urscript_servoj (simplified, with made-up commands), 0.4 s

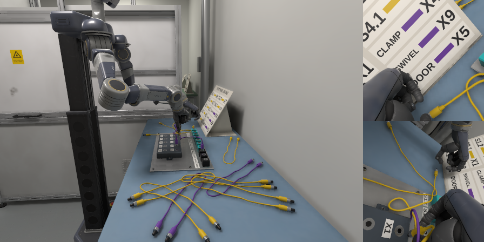R joints 60 54 -103 94 75 -49 -41, 435 -111 77, 5 0 -100, 31 95 2, 1, tips 15 35 124, 16 58 126, 7 45 63, -10 42 56, -22 42 51. L joints 25 17 -38 85 10 -61 2, 535 142 50, 0 0 -100, -98 21 0, 10, tips 17 -29 107, 18 -65 107, 7 -43 74, -10 -40 66, -22 -39 60. Torso joints 727. Base. Camera 395 -1159 405, 5 96 -26, 100 -5 -1
right: servoj([1.0430, 0.9404, -1.7969, 1.6384, 1.3026, -0.8573, -0.7243])
right: rq_move(253)
right: set_thumb([0.015, 0.035, 0.124])
right: set_index([0.016, 0.058, 0.126])
right: set_middle([0.007, 0.045, 0.063])
right: set_ring([-0.010, 0.042, 0.056])
right: set_little([-0.022, 0.042, 0.051])
left: servoj([0.4420, 0.2937, -0.6684, 1.4834, 0.1679, -1.0670, 0.0266])
left: rq_move(229)
left: set_thumb([0.017, -0.029, 0.107])
left: set_index([0.018, -0.065, 0.107])
left: set_middle([0.007, -0.043, 0.074])
left: set_ring([-0.010, -0.040, 0.066])
left: set_little([-0.022, -0.039, 0.060])
set_torso([0.727])
set_base([0.000, 0.000, 0.0000])

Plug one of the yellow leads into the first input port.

right: servoj([1.0656, 0.9496, -1.8251, 1.6786, 1.2844, -0.8474, -0.6934])
right: rq_move(255)
right: set_thumb([0.018, 0.061, 0.113])
right: set_index([0.021, 0.032, 0.114])
right: set_middle([0.007, 0.045, 0.062])
right: set_ring([-0.011, 0.042, 0.056])
left: servoj([0.4420, 0.2943, -0.6683, 1.4865, 0.1682, -1.0706, 0.0270])
left: set_thumb([0.017, -0.030, 0.107])
left: set_ring([-0.010, -0.040, 0.065])
left: set_little([-0.021, -0.039, 0.060])
set_torso([0.726])
